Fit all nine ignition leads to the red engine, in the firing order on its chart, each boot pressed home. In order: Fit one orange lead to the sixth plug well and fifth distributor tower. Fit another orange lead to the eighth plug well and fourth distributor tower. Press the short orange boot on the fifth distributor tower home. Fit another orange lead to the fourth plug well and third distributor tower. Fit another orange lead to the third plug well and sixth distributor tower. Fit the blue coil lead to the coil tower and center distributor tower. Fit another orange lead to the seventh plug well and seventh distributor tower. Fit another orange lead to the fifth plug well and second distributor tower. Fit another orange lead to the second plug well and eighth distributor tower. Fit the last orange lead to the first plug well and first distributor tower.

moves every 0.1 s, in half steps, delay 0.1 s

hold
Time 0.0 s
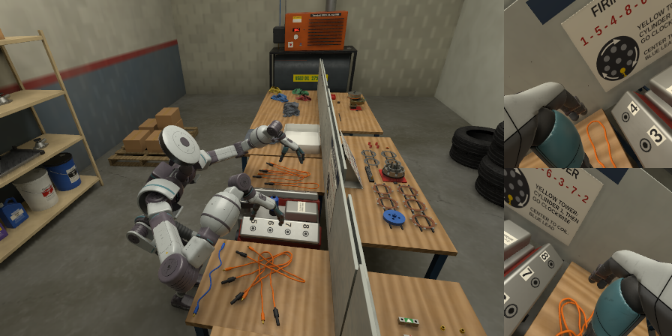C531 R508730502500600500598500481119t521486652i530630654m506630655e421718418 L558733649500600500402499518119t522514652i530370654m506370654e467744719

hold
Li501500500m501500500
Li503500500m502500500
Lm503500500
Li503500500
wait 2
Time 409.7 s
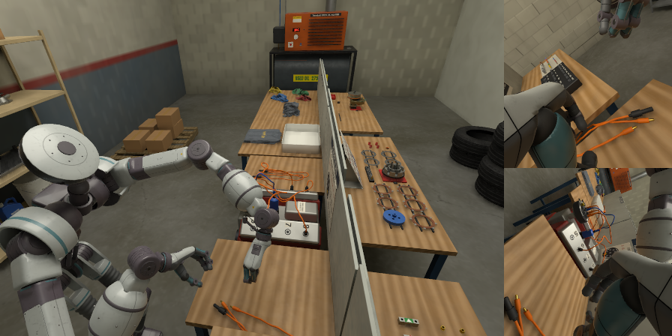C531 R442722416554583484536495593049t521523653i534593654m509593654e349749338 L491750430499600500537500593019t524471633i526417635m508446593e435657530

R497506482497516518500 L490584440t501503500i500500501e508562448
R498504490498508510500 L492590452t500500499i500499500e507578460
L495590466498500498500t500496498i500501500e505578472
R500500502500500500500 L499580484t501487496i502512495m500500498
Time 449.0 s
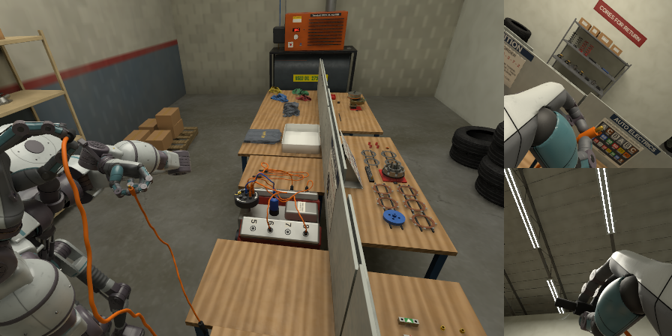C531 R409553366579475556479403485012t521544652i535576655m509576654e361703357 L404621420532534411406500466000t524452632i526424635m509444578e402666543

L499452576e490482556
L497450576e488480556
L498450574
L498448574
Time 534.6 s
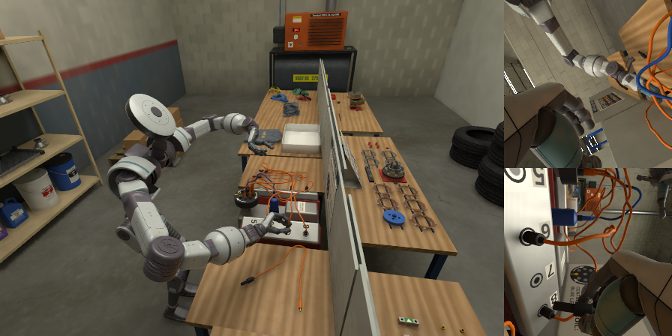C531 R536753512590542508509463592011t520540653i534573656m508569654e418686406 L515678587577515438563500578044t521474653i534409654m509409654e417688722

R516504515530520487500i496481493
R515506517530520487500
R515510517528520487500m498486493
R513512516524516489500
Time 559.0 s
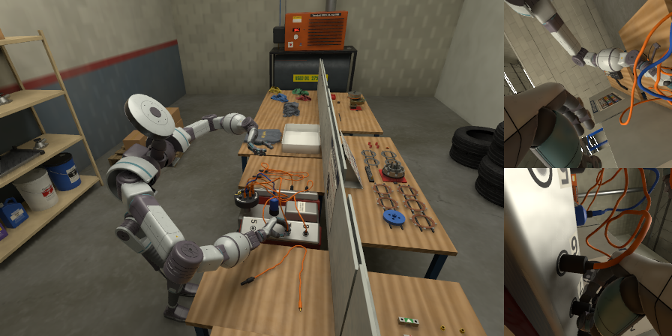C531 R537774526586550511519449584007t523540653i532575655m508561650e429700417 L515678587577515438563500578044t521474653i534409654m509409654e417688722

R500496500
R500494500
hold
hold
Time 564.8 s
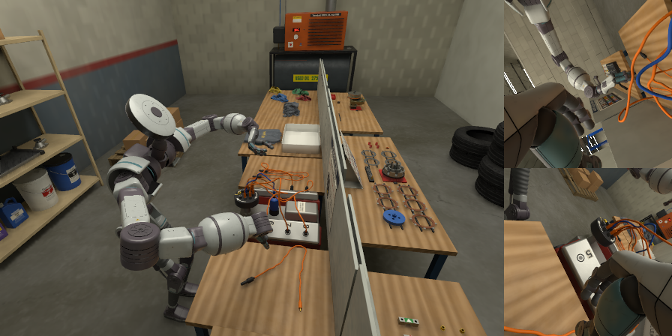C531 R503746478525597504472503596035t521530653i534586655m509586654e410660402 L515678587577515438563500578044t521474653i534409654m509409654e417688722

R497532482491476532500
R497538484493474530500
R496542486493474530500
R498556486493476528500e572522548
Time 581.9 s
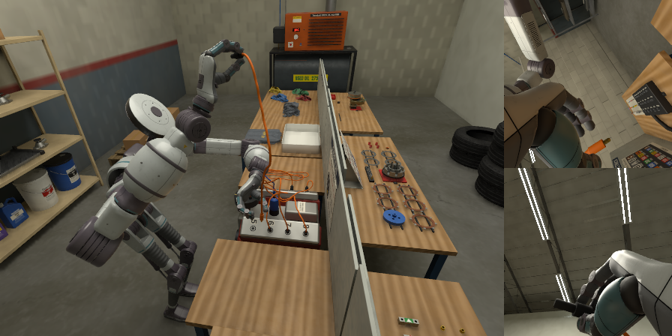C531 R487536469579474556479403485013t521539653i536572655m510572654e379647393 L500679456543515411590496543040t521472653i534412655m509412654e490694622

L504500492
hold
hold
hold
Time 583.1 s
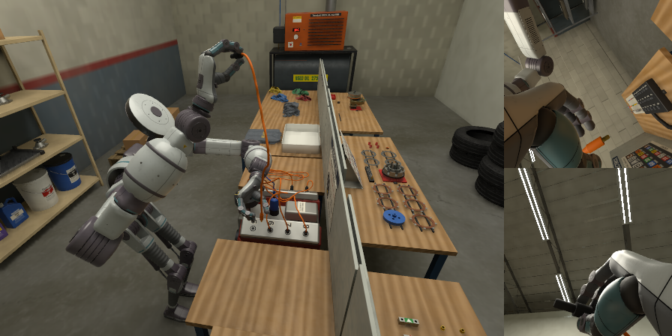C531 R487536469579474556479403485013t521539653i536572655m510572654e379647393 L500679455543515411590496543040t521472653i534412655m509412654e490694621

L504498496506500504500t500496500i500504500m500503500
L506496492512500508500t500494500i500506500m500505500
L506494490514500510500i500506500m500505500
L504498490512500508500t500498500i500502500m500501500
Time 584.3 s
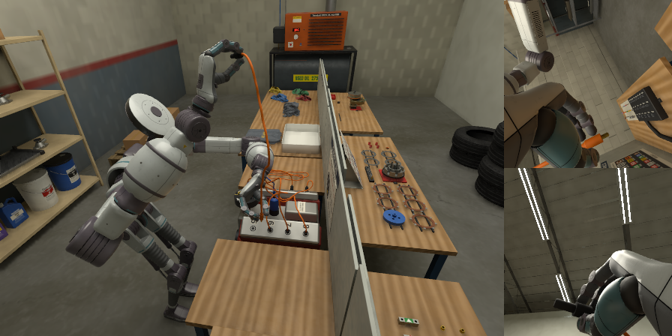C531 R487536469579474556479403485013t521539653i536572655m510572654e379647393 L501678453541527413590499543017t521461653i534424655m509422654e491687618

Lt500495500i500506500m500505500
Lt500495500i500506500m500505500
Lt500501500i500500499m500505500
Lm500505500
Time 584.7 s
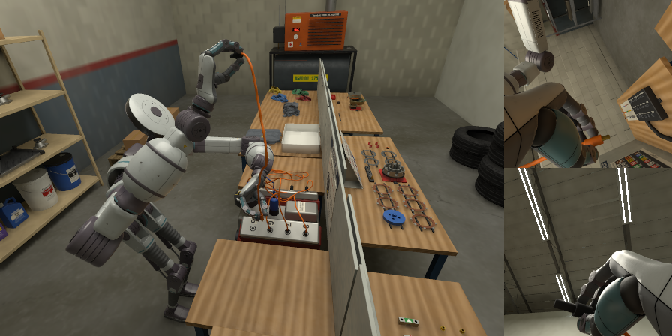C531 R487536469579474556479403485013t521539653i536572655m510572654e379647393 L501678453541527413590499543011t521459654i534428655m509428655e491687618

Lt501492498i499505499m500502499
Lt501484496i498509498m500502498
Lt502479494i498511497m499504497
Li498511496m499507496
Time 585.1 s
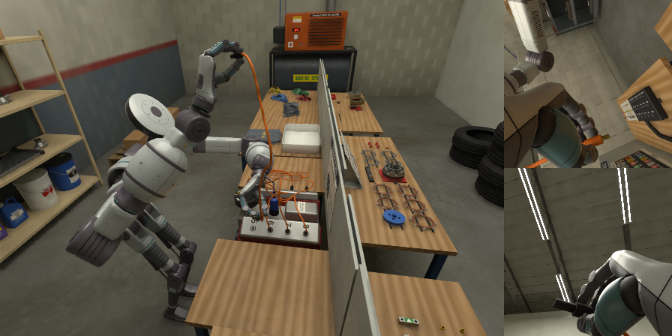C531 R487536469579474556479403485013t521539653i536572655m510572654e379647393 L501679453541527413590499543009t521458653i534429655m509428654e491687618

Lm499507497
hold
hold
hold
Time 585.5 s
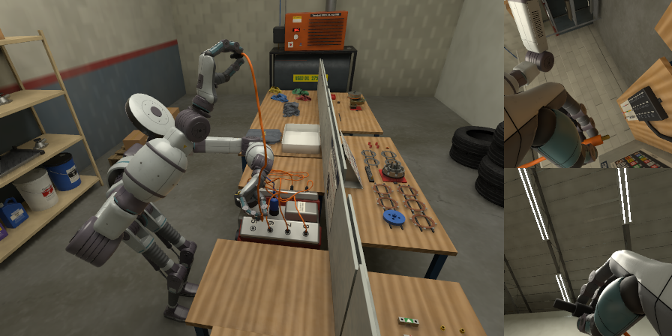C531 R487536469579474556479403485013t521539653i536572655m510572654e379647393 L501679453541527413590499543008t521457653i534429655m508428654e491687618

hold
hold
hold
hold
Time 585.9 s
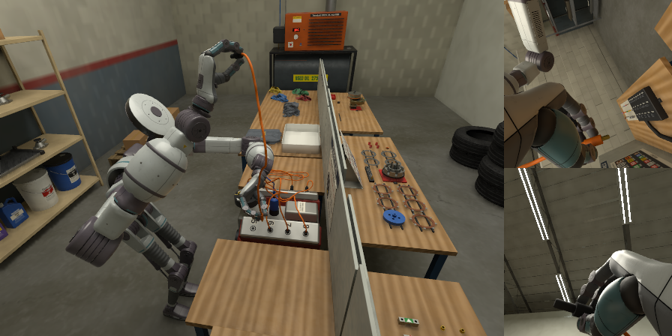C531 R487536469579474556479403485013t521539653i536572655m510572654e379647393 L501678453541527413590499543008t521457653i534429655m508428654e491687618

hold
B497503500
B492508500
B487513501
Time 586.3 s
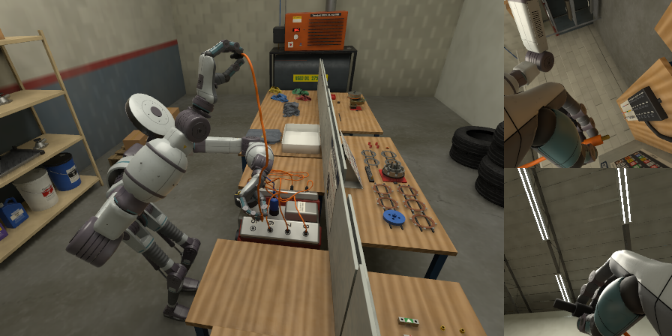C531 R487537470579474556479403485013t521539653i536572655m510572654e378647394 L501679454541527413590499543008t521457653i534429655m508428654e490687619

B482518501
B477523501
B473528501
B470531502
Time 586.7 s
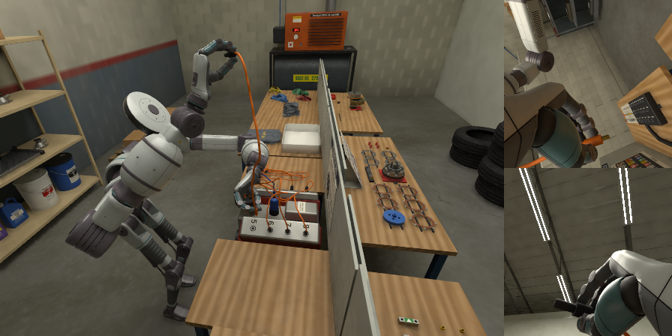C531 R479537482579474556479403485013t521539653i536572655m510572654e371647405 L493679465542527413590499543008t521457653i534429655m508428654e482687630

B467534502
B465536502
B463537501
B463537501
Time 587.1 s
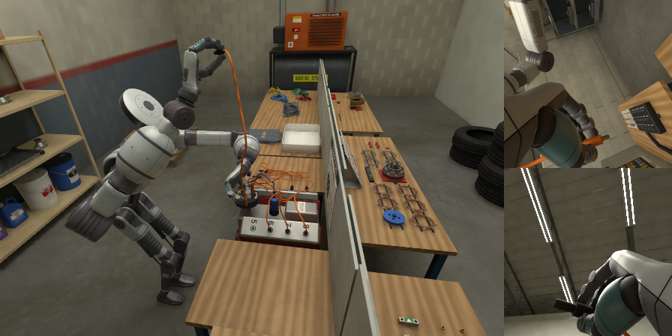C531 R468536500578474557479403485013t521539653i536572655m510572654e360647422 L482679484542527413590499543008t521457653i534429655m508428654e470687648

L498500500 B463538502
B464537502
B465535502
B468532501
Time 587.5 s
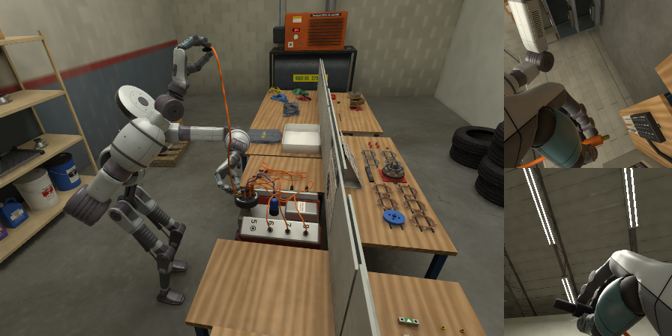C531 R455536519578474557479403485013t521539653i536572655m510572654e348647440 L470678502543527414590499544008t521457653i534429655m508428654e457687667

B471530501
B475526501
B479522501
B483517501
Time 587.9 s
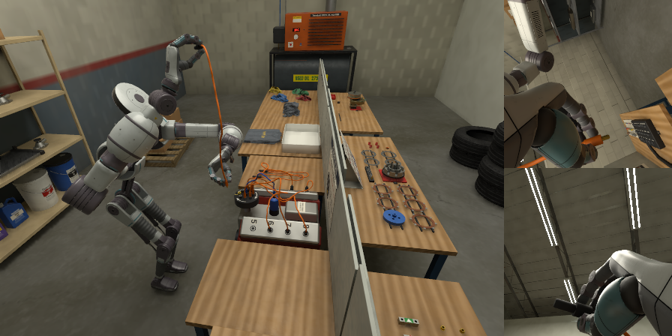C531 R446536532578474557479403485013t521539653i536572655m510572654e339647453 L460678516543527414590499544008t521457653i534429655m508428654e448687680

B488512501
B493506501
hold
hold
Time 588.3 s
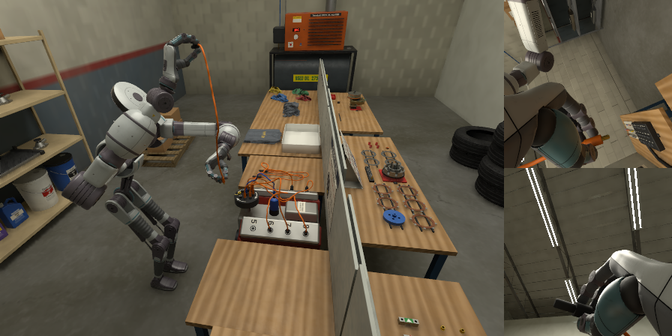C531 R443536537578474557479403485013t521539653i536572655m510572654e336647457 L458678520543527414590499544008t521457653i534429655m508428654e445687684

hold
hold
hold
hold
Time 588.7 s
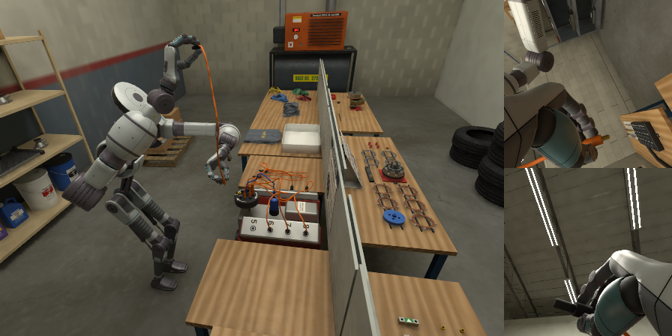C531 R444536535578474557479403485013t521539653i536572655m510572654e337647457 L458679519543527414590499544008t521457653i534429655m508428654e445687684

hold
hold
hold
hold
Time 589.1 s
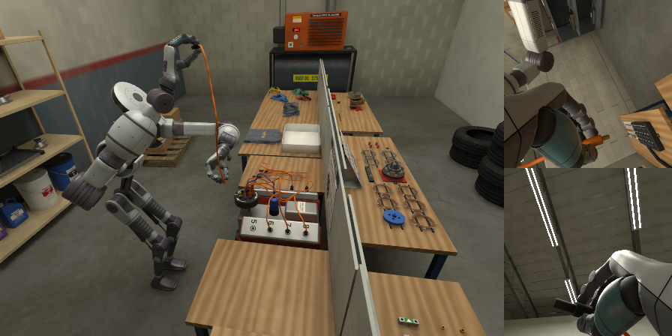C531 R444536535578474557479403485013t521539653i536572655m510572654e337647457 L458679520543527414590499544008t521457653i534429655m508428654e445687684

hold
hold
hold
R502514492496498500500 Lt503479493i498512496m500508496
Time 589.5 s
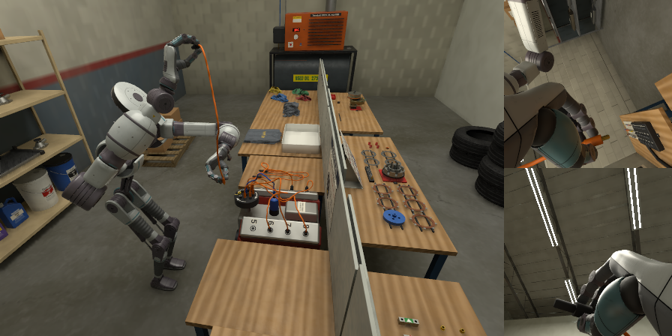C531 R444536536578474558479403485013t521539653i536572655m510572654e337647457 L458679520543527414590499544008t521457653i534429655m508428654e445687684

R503528482490498502500t504536486i495481493m498483492 Lt504471489i497516494m499513494
R507536476488498504500t504535487 Lt504469488i496517494
R505534476488498502500e486518494
R505536478488496502500e474506493
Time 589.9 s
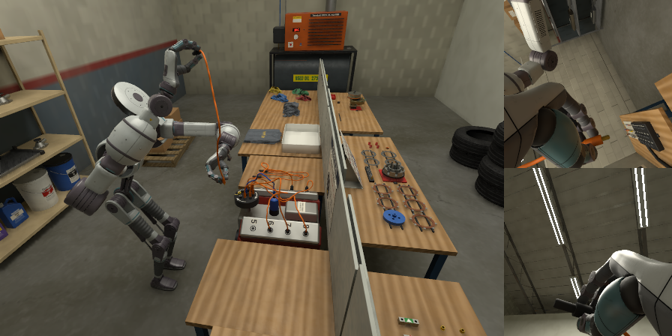C531 R445543531577480560481402492013t521539654i535572655m510572655e336653456 L458679519543527414590499544007t520456653i534429655m508429654e445687684

R501536480488496504500
R503538478486496504500 Li497518493m500513494
R505538478486496504500t504534487i495482493m498484493
R507550470482496503500
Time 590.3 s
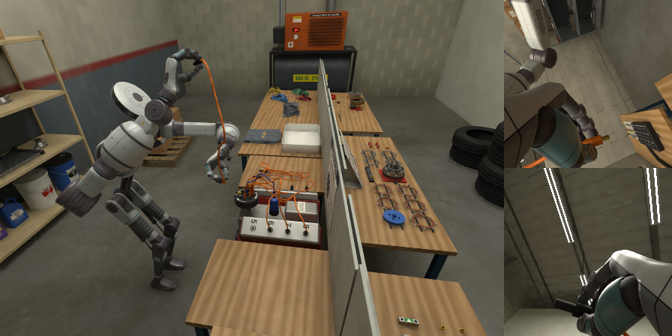C531 R445551527576487564483402500013t521539654i535572655m509571655e329652455 L458679520543527414590499544007t520457653i534429655m509429654e445687684

R511570456476494505500
R512586446472492507500e470508495 L500508514494500502500
R512592444470492509500e482514495 L499522538484500503500
R514594448468492509500 L500538566476498505500
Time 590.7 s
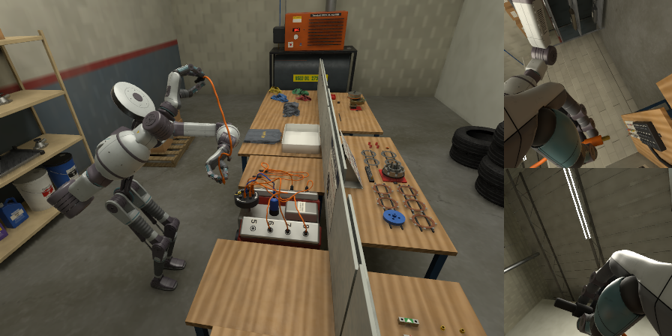C531 R447569516573502568486402517013t521538654i534572656m509571655e322654453 L458681523543523413590502544007t520457653i534430655m509429654e444693688

R514590452468492507500 L499544588468496507500
R514592454468492505500 L497552598466492509500e441638594
R515594456468490503500 L495554598468486509500e429634592
R515594462468486499500 L493550594470482507500e423620587
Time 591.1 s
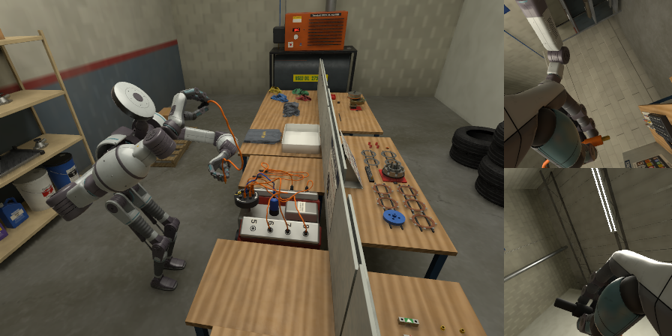C531 R450589507568520570487408538013t521538654i534572656m509571655e322655453 L457689542548506412586517548007t520457653i534430655m509428654e433719707

R519598471468484495500 L491556592476478509500e417604587
R521596481468482491500 L493552594482474509500e421572591
R520592491468480487500 L491548594486472510500e433530600
R522592495468478485500 L491550592492470510500
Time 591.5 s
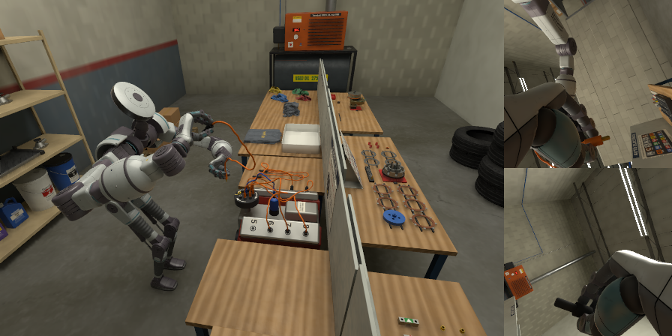C531 R453610502561531573475420555013t521538654i534572656m509571655e328655454 L456700562563498422575530559007t520457653i534430655m510428654e417732727

R522588495470478485500 L491548590498468510500
R522590493470480487500 L491546592506468510500e488384606
R522590493470480487500e548492514 L493544592512470510500
R522592495470480485500e548492514 L495544590518472513500
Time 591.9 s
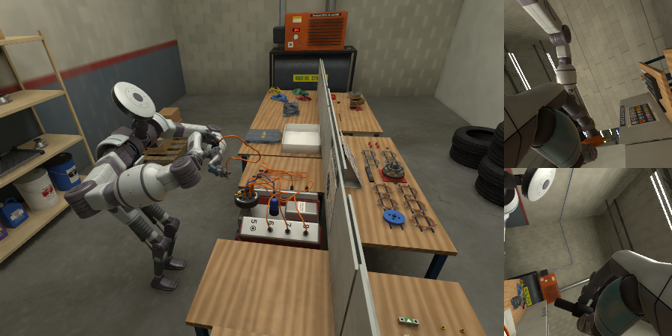C531 R457630500554540574459436565013t521539654i534572656m509571655e338655456 L455710582579505439557533575007t520457653i534430655m510428654e413712749

R524594499472484485500e540498511 L495542588524474513500
R526596503474492485500e526508505 L495538586528478513500
R528604509478502487500 L495542582532482513500
R528598513484516487500 L500546570530486513500
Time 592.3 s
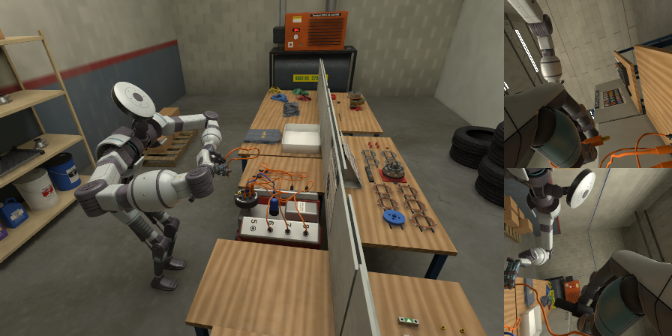C531 R463651501554547570448454572013t521539654i534572656m509571655e344656457 L454719601587522455540522589007t520457653i534430655m510428654e408690761

R527600519490528490500e454530484 L506570552526490511500
R529594523496534490500e447532482 L515580529518492509500
R531590525498536488500e445532482 L526580505
R529582523498534490500e452526490 L538562487
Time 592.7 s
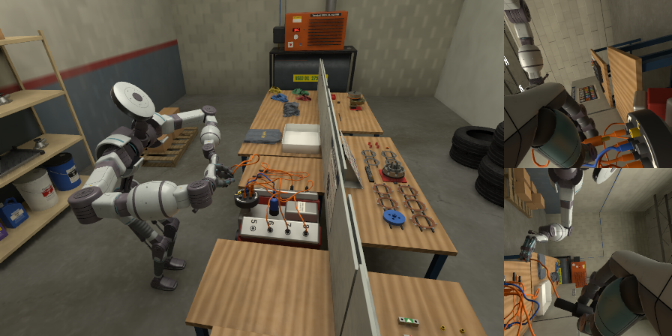C531 R469672505571545554462461584013t521539654i534572656m509571655e334663454 L457735609587532464534513593007t520457653i534430655m510428654e408688762

R525568519498530492500 L545538481
R517548517500526496500 L549516480
R510536514500524504500 L549508480
R509530516500526510500 L549502480
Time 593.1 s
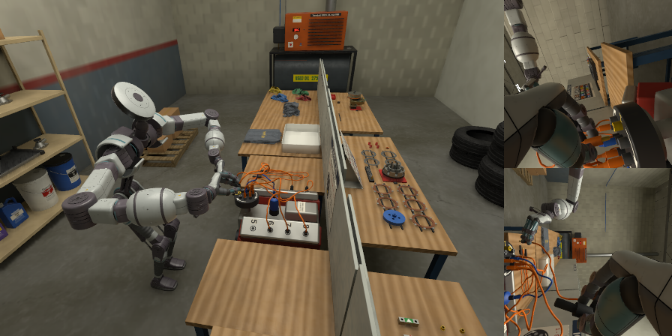C531 R474683508580544540475463589013t521539654i534572656m509571655e330666453 L466741605587533464534513593007t520457653i534430655m510428654e411692758

R513532518500532514500 L549502480e525496475
R515538521500536514500 L537504485
R515542521500536512500 L518502493
R515542523502538510500
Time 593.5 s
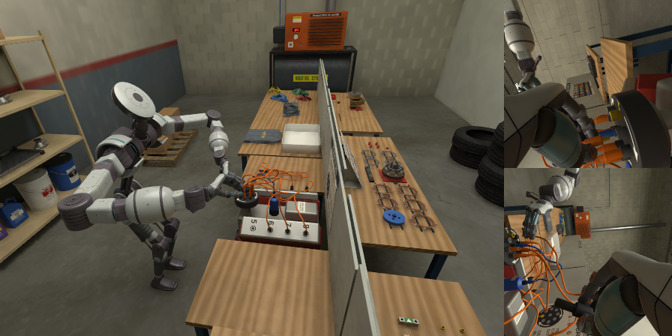C531 R477693511583553519503463593013t521539654i534572656m509571655e325667452 L474742602587533463534513593007t520457653i534430655m510428654e416692753

R515544523504538506500
R515544525506538502500
R517548525508538498500
R519548525508538494500
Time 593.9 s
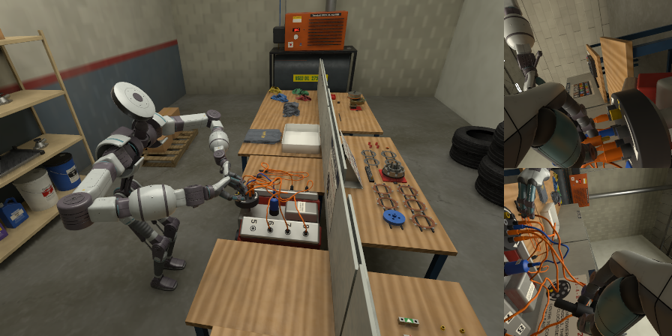C531 R481703515583555498529460587013t521539654i534572656m509571655e326665452 L474741602587533464534513593007t520457653i534430655m510428654e416692753

R519552523510536492500
R517552523512536490500
R515556523514534486500e540534503 Le500502498
R515558521517532485500
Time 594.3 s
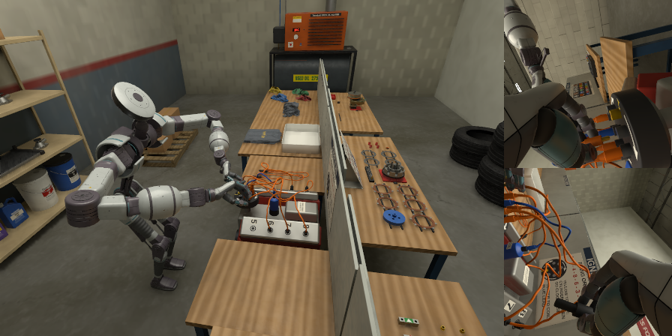C531 R485713519584551481546451574013t521539654i534572656m509571655e333666453 L474742602587533464534513593007t520457653i534430655m510428654e416692753

R515568519519528483500
R513578516515520484500
R508596510508512488500e546546512
R502606504e542542513
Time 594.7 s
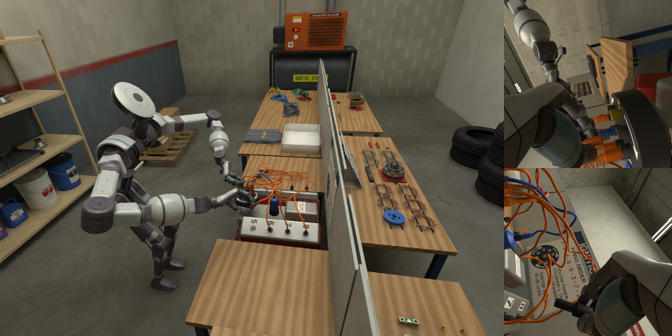C531 R487727521585546474552440561013t521539654i534572656m509571655e341674455 L474742602587533464534513593007t520457653i534430655m510428654e416692753

R500610502e538540513
R500604504e536540513
R502588510e538534515
R503572518
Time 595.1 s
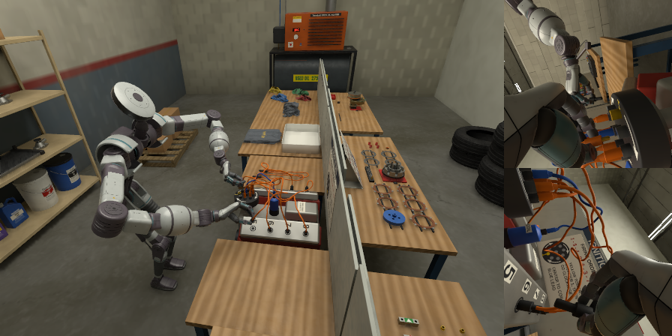C531 R488751523585545473551439560013t521539654i534572656m509571655e351684458 L474742602587533464534513593007t520457653i534430655m510428654e416692753

R505558524500502500500
R503542522
R502520512
hold
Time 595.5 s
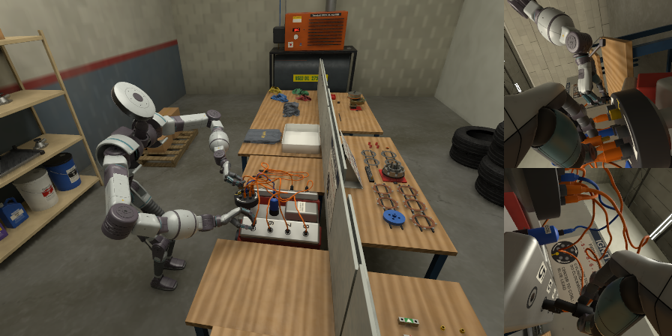C531 R488760527585544472551439560013t521539654i534572656m509571655e356689461 L475742602587533464534513593007t520457653i534430655m510428654e416692753

hold
hold
hold
hold
